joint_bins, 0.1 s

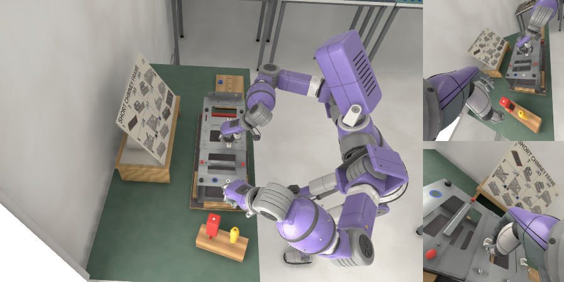R joints 113 27 -79 112 50 -103 81, 521 -45 184, -1 -11 -99, 99 -11 0, 13, tips 15 27 124, 15 68 125, 6 43 74, -10 40 66. L joints 137 66 -70 79 110 -95 -26, 498 353 393, 0 0 -100, -68 73 0, 60, tips 15 -9 124, 24 -84 125, 6 -84 125, -10 -40 66. Torso joints 404. Base. Camera 580 769 1211, 1 -62 -78, -100 -5 3

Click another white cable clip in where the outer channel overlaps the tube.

126 130 131 125 128 130 133 35 128 128 128 128 128 128 128 128 128 128 128 128 128 128 128 128 128 128 128 160 128 128 128 128 128 128 128 128 128 128 128 128 128 128 128 128
